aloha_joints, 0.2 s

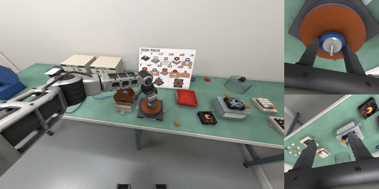R joints 79 126 -65 125 -84 84 -149, 234 -513 304, 26 -14 -96, 48 88 0, 64. L joints 75 5 -95 65 80 -65 -8, 503 -60 69, 8 -23 -97, 94 35 0, 49. Torso joints 462. Base. Head 0 46. Camera 121 0 534, 70 0 -72, 0 -100 0
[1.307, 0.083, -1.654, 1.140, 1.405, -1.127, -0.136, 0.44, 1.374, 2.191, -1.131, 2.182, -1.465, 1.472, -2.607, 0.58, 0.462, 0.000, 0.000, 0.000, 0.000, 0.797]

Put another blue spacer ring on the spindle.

[1.307, 0.080, -1.671, 1.133, 1.413, -1.112, -0.137, 0.35, 1.374, 2.191, -1.127, 2.181, -1.463, 1.475, -2.607, 0.58, 0.461, 0.000, 0.000, 0.000, 0.000, 0.797]
